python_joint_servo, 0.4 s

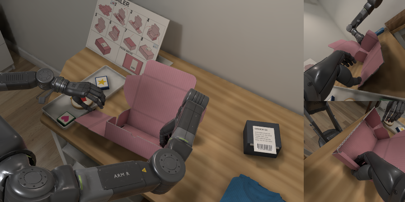R joints 67 24 -69 52 86 -97 -78, 501 -221 51, -16 -39 -91, -33 89 -32, 6, tips 14 45 123, 22 66 124, 4 65 123, -13 64 122, -27 66 109. L joints 20 52 -42 100 120 -28 -75, 438 139 64, 28 -52 -81, -39 71 -59, 49, tips 15 -15 124, 21 -79 126, 4 -79 125, -13 -80 122, -27 -82 109. Torso joints 333. Base. Camera -38 -626 1047, 49 46 -74, 68 -73 -1
right.servo_j([1.168, 0.427, -1.201, 0.902, 1.507, -1.686, -1.365])
right.gripper.move(0.006)
right.move_thumb(0.014, 0.045, 0.123)
right.move_index(0.022, 0.066, 0.124)
right.move_middle(0.004, 0.065, 0.123)
right.move_ring(-0.013, 0.064, 0.122)
right.move_little(-0.027, 0.066, 0.109)
left.servo_j([0.344, 0.901, -0.725, 1.752, 2.098, -0.496, -1.313])
left.gripper.move(0.049)
left.move_thumb(0.015, -0.015, 0.124)
left.move_index(0.021, -0.079, 0.126)
left.move_middle(0.004, -0.079, 0.125)
left.move_ring(-0.013, -0.080, 0.122)
left.move_little(-0.027, -0.082, 0.109)
torso.move(0.333)
base.move(0.000, 0.000, 0.000)

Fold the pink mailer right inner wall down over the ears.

right.servo_j([1.099, 0.563, -1.189, 1.200, 1.435, -1.544, -1.259])
right.gripper.move(0.000)
right.move_thumb(0.015, 0.076, 0.105)
right.move_index(0.020, 0.052, 0.120)
right.move_middle(0.005, 0.054, 0.119)
right.move_ring(-0.012, 0.059, 0.120)
right.move_little(-0.027, 0.065, 0.109)
left.servo_j([0.416, 0.932, -0.815, 1.783, 2.057, -0.466, -1.240])
left.move_middle(0.004, -0.078, 0.125)
left.move_ring(-0.013, -0.079, 0.122)
